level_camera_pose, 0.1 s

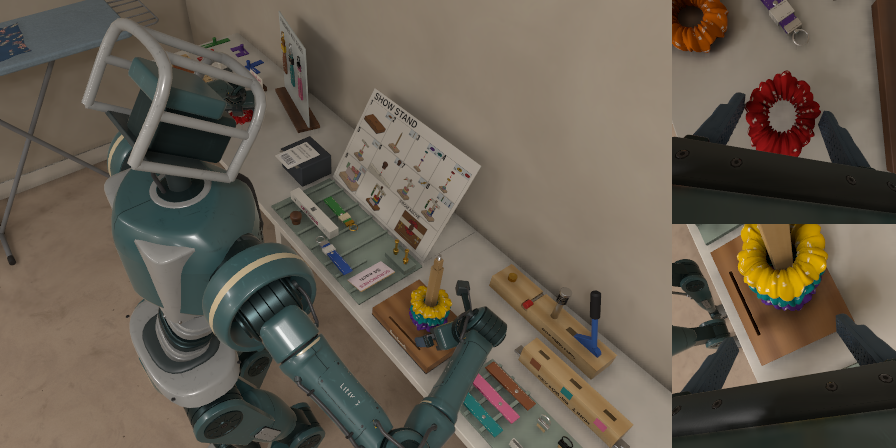R 231 1056 671, -19 85 49, 93 0 36, 110. L -325 1089 1552, -5 84 54, 100 0 10, 83. Base. Camera 1932, 0 72 69, 100 1 0
R558764418481585549593500536110 L419772638495584554600500510083 B500500500

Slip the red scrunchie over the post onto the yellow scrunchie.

L419772638495584554600500509083
